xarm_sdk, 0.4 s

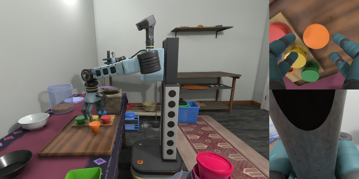R 523 -322 1077, 95 31 -5, 31 -95 0, 0, tips 19 12 115, 19 -17 84, -19 -20 80, -19 10 103. L 375 435 808, -1 -1 -100, 45 89 -1, 59, tips 19 38 131, 19 -38 131, -19 -38 131, -19 38 131. Base. Camera 118 1118 1106, 5 -97 -22, -100 -5 -2
right.set_servo_cartesian([523.2, -322.4, 1077.4, 177.7, -87.2, 20.3])
right.set_gripper_position(0)
right.move_thumb(18.6, 12.5, 114.5)
right.move_index(18.6, -16.9, 83.8)
right.move_middle(-18.6, -20.3, 80.3)
right.move_ring(-18.6, 10.4, 102.9)
left.set_servo_cartesian([374.8, 435.4, 807.5, -179.4, -0.1, 153.0])
left.set_gripper_position(450)
left.move_thumb(19.0, 37.6, 130.6)
left.move_index(18.6, -37.8, 131.0)
left.move_middle(-18.6, -37.7, 131.1)
left.move_ring(-18.6, 37.9, 131.0)
base.move(0.0, 0.0, 0.0)

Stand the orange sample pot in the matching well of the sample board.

right.set_servo_cartesian([522.7, -321.4, 1079.6, 176.8, -85.7, 21.2])
right.move_thumb(18.6, 24.7, 104.2)
right.move_index(18.6, -21.0, 84.7)
right.move_middle(-18.6, -23.3, 84.3)
right.move_ring(-18.6, 18.3, 91.5)
left.set_servo_cartesian([376.1, 439.8, 807.9, -179.9, 0.0, 153.1])
left.set_gripper_position(448)
left.move_thumb(19.0, 37.4, 130.6)
left.move_index(18.6, -37.7, 131.0)
left.move_middle(-18.6, -37.8, 131.1)
left.move_ring(-18.6, 37.8, 131.0)
base.move(0.1, 0.0, 0.0)
